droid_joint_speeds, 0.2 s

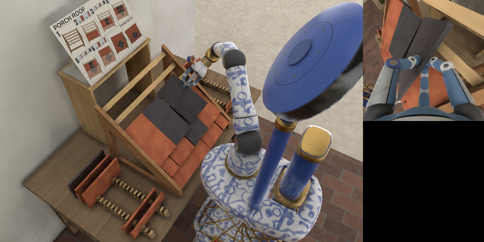R joints 47 50 -4 76 51 87 5, 516 -246 1014, 36 73 -58, 42 -68 -60, 4, tips 0 -14 144, 4 6 146, -6 7 144. Torso joints 569. Base. Camera -111 764 2173, 34 -53 -78, -85 -53 -1

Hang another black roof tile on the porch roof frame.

[0.12, 0.99, 0.19, -1.27, 0.02, 0.73, 0.23, 0.78, 0.000, -0.004, 0.005, 0.000, 0.000, 0.000, 0.000, 0.000, 0.000, 0.000, 0.000, 0.000, 0.00]
